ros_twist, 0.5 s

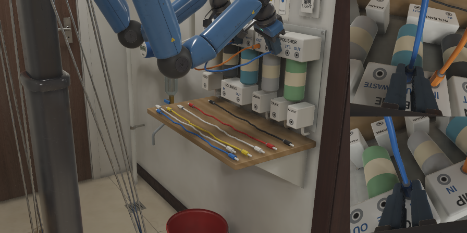R 585 -192 309, 55 22 -80, -1 96 26, 13. L 584 11 310, 50 -1 -86, 1 100 0, 13. Base. Camera -397 -1253 590, 46 82 -34, 87 -50 -2

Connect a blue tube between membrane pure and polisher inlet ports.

right_twist: {linear: {x: 0.002, y: 0.003, z: 0.007}, angular: {x: -0.22, y: -0.03, z: 0.00}}
right_gripper: {position: 0.000}
left_twist: {linear: {x: 0.001, y: 0.000, z: 0.000}, angular: {x: 0.00, y: 0.00, z: 0.00}}
left_gripper: {position: 0.000}
cmd_vel: {linear: {x: 0.001, y: 0.000}, angular: {z: 0.000}}
